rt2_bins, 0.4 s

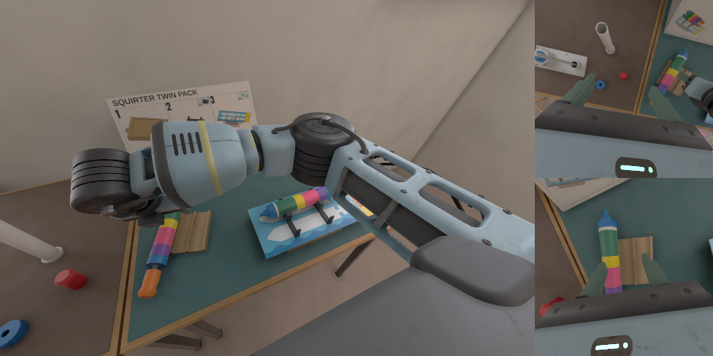R 532 90 96, 39 -7 -92, -16 -99 1, 60. L 465 322 271, 41 7 -91, 1 -100 -8, 93. Base. Head -22 45. Camera 216 -31 463, 65 -27 -71, -38 -93 0

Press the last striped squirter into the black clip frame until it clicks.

0 132 152 115 129 127 106 115 128 128 128 128 128 128 40 128 128 128 128 128
